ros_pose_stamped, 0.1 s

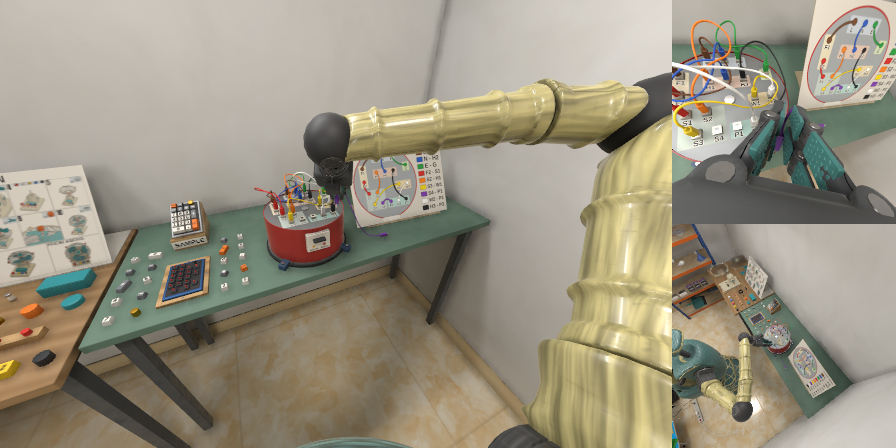R 658 -201 232, 65 -28 -71, -39 -92 1, 10. Base. Head -18 34. Camera 134 -28 490, 79 -26 -56, -31 -95 0
pose: {position: {x: 0.6577, y: -0.2009, z: 0.2321}, orientation: {x: 0.906, y: -0.181, z: 0.375, w: 0.078}}
gripper: {position: 0.0102}
base: {forward: 0.0000, left: 0.0000, turn_left: 0.000}
head: {pan: -0.313, tilt: 0.593}

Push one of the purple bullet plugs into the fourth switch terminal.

pose: {position: {x: 0.6553, y: -0.1637, z: 0.2348}, orientation: {x: 0.893, y: -0.104, z: 0.436, w: 0.049}}
gripper: {position: 0.0083}
